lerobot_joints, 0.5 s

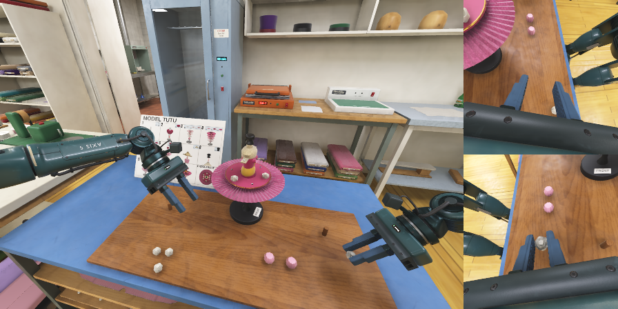R joints 83 53 -98 88 -44 67 -86, 455 -164 112, -20 71 -67, 96 27 -1, 20. L joints 95 67 -101 92 -45 76 -85, 439 258 168, -14 -67 -73, -98 20 0, 42. Torso joints 392. Base. Camera 116 28 526, 83 27 -49, 30 -95 0
{"right_j1.pos": 83.3, "right_j2.pos": 53.5, "right_j3.pos": -97.7, "right_j4.pos": 88.5, "right_j5.pos": -44.2, "right_j6.pos": 66.6, "right_j7.pos": -86.2, "right_grip.pos": 18, "left_j1.pos": 94.9, "left_j2.pos": 66.8, "left_j3.pos": -101.3, "left_j4.pos": 92.4, "left_j5.pos": -45.3, "left_j6.pos": 75.9, "left_j7.pos": -84.7, "left_grip.pos": 38, "t1.pos": 391.6, "forward.pos": 0.0, "left.pos": 0.0, "turn_left.pos": 0.0}

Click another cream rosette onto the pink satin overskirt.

{"right_j1.pos": 89.4, "right_j2.pos": 41.6, "right_j3.pos": -96.6, "right_j4.pos": 83.0, "right_j5.pos": -46.7, "right_j6.pos": 56.0, "right_j7.pos": -65.0, "right_grip.pos": 0, "left_j1.pos": 89.9, "left_j2.pos": 67.2, "left_j3.pos": -103.9, "left_j4.pos": 90.8, "left_j5.pos": -50.5, "left_j6.pos": 85.4, "left_j7.pos": -106.2, "left_grip.pos": 38, "t1.pos": 391.4, "forward.pos": -0.1, "left.pos": 0.0, "turn_left.pos": 0.0}
